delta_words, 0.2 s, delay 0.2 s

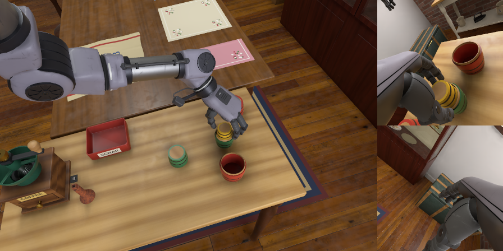R 408 448 196, 0 100 0, 94 0 34, 96, tips 15 -12 123, 26 105 124, 5 106 125, -16 106 122, -40 102 103. L 42 598 406, 2 100 -2, -87 3 50, 55, tips 15 -12 124, 24 -82 125, 5 -82 125, -12 -42 60, -27 -38 55. Base. Camera 664, -9 81 58, 99 11 0

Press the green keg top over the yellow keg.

L left 7 up 30 near 3t500500500i500500500m500501500r500501506l500500504
